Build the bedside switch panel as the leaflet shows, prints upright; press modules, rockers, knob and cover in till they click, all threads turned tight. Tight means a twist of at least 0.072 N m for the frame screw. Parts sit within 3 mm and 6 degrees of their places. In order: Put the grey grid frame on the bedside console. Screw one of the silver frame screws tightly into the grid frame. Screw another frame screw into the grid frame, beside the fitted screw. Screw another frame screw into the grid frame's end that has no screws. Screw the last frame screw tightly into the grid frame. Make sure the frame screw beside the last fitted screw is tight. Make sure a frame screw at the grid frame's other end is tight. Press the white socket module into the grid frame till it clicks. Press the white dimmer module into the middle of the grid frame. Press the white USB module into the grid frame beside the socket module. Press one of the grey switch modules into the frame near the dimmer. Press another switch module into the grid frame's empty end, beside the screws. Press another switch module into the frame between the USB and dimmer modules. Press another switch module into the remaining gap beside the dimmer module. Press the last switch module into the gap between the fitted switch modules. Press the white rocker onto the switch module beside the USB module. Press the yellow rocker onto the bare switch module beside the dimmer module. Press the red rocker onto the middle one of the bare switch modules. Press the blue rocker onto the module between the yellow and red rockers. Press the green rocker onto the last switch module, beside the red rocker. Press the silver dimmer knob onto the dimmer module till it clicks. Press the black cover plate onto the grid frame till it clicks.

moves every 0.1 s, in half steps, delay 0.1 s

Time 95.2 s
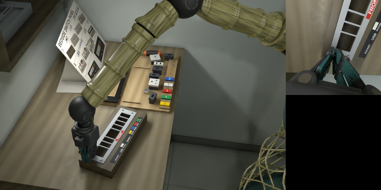C541 R447756462500600500580500440008e531629513

R495504506499606502500
R497504508499606502500
R497504508500606500500
R499504507500606500500
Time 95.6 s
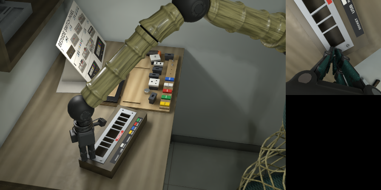C541 R446756463500600500512500401008e535627503

R502504507500606500500
R502504507500606500500
R505504507500604500500
R506504505500606500500
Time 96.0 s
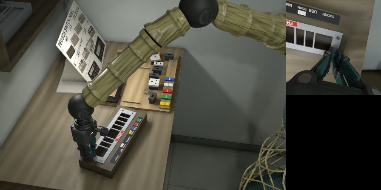C541 R446756465500600500437500423008e539626492

R508504503500606500500
R508504503500604500500
R509504502500602500500
R507502501500582500500
